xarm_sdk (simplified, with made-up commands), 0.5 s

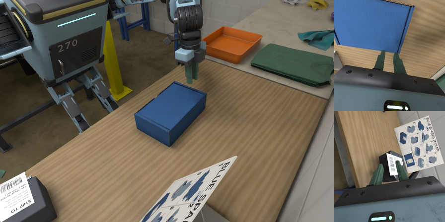R 452 -498 97, 76 52 -38, 49 -8 87, 35. L 656 120 163, 10 1 -99, -1 100 1, 23. Base. Camera 1024 -414 595, -50 54 -68, 75 66 -4
right.set_servo_cartesian([452.3, -498.3, 96.7, 113.9, -18.7, 116.3])
right.set_gripper_position(269)
left.set_servo_cartesian([656.4, 120.2, 162.6, 179.7, 5.7, -179.7])
left.set_gripper_position(179)
base.move(0.0, 0.0, 0.0)

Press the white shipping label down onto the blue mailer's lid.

right.set_servo_cartesian([488.0, -492.9, 83.7, 112.2, -17.7, 116.6])
right.set_gripper_position(0)
left.set_servo_cartesian([656.7, 120.0, 162.6, 179.7, 5.7, -179.7])
base.move(0.0, -0.1, 0.0)
